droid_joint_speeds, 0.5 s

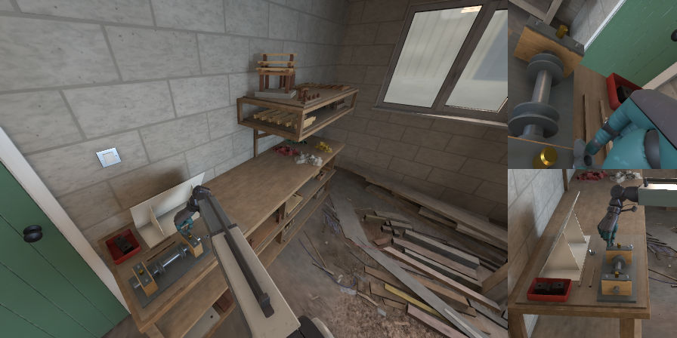R joints 10 85 191 38 -82 -88, 727 2 926, 1 1 -100, 28 96 1, 0, tips 16 35 121, 15 64 122, 7 32 71, -8 28 65, -16 31 56. Torso joints 683. Base. Camera 24 115 1685, 66 -53 -53, -62 -78 0

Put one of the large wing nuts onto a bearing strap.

[0.00, -0.01, 0.001, 0.00, 0.01, 0.00, 1.00, -0.002, -0.006, 0.002, 0.000, 0.005, 0.003, 0.000, 0.000, 0.000, 0.000, 0.000, 0.000, 0.000, 0.000, 0.000, 0.000, 0.000, 0.000, 0.000]
